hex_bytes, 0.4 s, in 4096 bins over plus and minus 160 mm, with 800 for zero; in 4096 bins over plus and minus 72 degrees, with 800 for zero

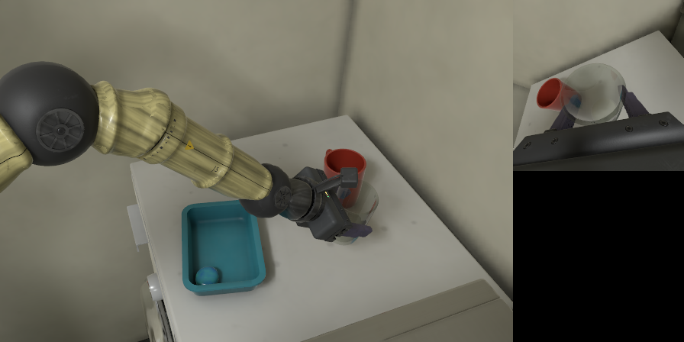R 168 612 584, 69 60 40, 34 21 -92, 70. Camera 719, 0 66 75, 100 0 0

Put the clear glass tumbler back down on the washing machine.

7D991BA157C47FA6D3750
